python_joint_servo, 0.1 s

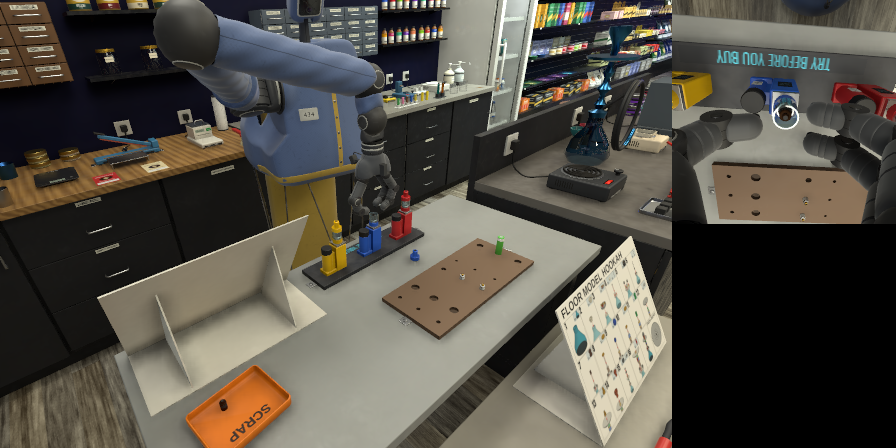R joints 113 25 -108 131 -71 11 91, 542 -30 148, 0 0 -100, -23 97 0, 36, tips 0 -30 159, 15 28 160, -15 29 160. Torso joints 688. Base. Camera 1379 -538 640, -80 37 -48, 44 89 -5
arm.servo_j([1.971, 0.432, -1.878, 2.279, -1.234, 0.188, 1.596])
arm.gripper.move(0.036)
arm.move_thumb(0.000, -0.030, 0.159)
arm.move_index(0.015, 0.028, 0.160)
arm.move_middle(-0.015, 0.029, 0.160)
torso.move(0.688)
base.move(0.000, 0.000, 0.000)

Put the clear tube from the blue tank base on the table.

arm.servo_j([1.956, 0.419, -1.904, 2.270, -1.220, 0.167, 1.602])
arm.gripper.move(0.030)
arm.move_thumb(0.000, -0.027, 0.158)
arm.move_index(0.015, 0.027, 0.160)
arm.move_middle(-0.015, 0.028, 0.160)
